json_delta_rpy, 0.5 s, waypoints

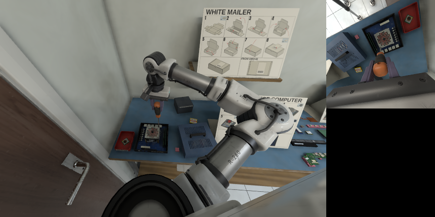R 627 -106 238, 0 -1 -100, 50 87 0, 31. Base. Head -16 45. Camera 248 -23 621, 68 -20 -71, -28 -96 0

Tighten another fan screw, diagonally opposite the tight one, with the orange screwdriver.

{"arm": {"position": {"x": 2.9, "y": 1.5, "z": -2.0}, "rotation": {"roll": 0.1, "pitch": -0.2, "yaw": -66.3}, "grip": 0.20}, "base": {"forward": 0.3, "left": 0.5, "turn_left": 0.1}, "head": {"pan": 0.1, "tilt": 0.0}}
